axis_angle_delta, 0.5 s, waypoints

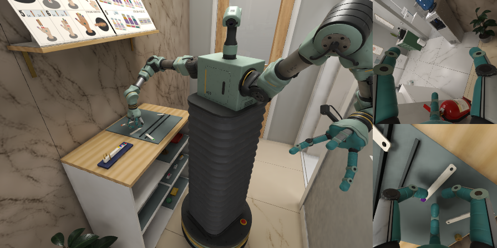R 325 -522 34, 0 0 -100, 47 -88 0, 31, tips 0 -23 132, 20 11 132, -20 12 133. L 250 523 392, 90 -12 -41, -26 -92 -30, 142, tips 0 82 147, 71 -41 147, -71 -41 147. Base. Camera 761 601 732, -53 -68 -51, -78 63 -1

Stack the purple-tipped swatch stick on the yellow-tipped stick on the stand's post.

right position: 0.3 0.0 -1.0; rotation: -0.06 -0.03 -1.00 7.3; gripper: 3.0; thumb: 0.0 -0.1 0.0; index: 0.0 0.0 0.0; middle: 0.0 0.1 0.0
left position: 0.0 0.0 0.0; rotation: -1.00 -0.07 -0.02 0.1
base: 0.0 0.0 0.0
